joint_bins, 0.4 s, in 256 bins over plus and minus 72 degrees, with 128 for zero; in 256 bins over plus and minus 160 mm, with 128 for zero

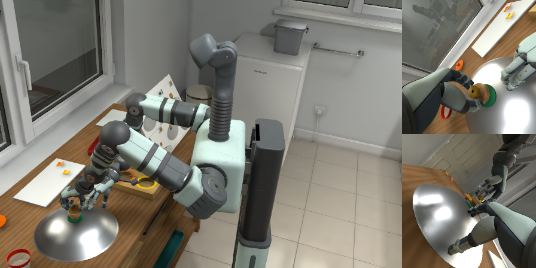R joints 101 4 -9 96 -71 17 -76, 486 -53 43, 22 44 -87, 39 78 49, 80, tips 13 -7 104, 20 86 105, 5 86 105, -8 33 56. L joints 126 0 35 104 31 13 2, 531 42 114, -1 1 -100, -99 13 1, 36, tips 13 -15 104, 19 -64 105, 5 -64 105, -8 -34 55. Torso joints 687. Base. Camera 45 1143 1131, 5 -86 -51, -99 -10 7

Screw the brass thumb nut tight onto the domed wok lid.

128 128 128 128 128 128 128 206 128 128 128 128 128 128 128 128 128 128 128 128 117 103 137 97 178 93 194 99 128 125 128 129 131 128 128 131 128 128 128 128 128 128 128 128
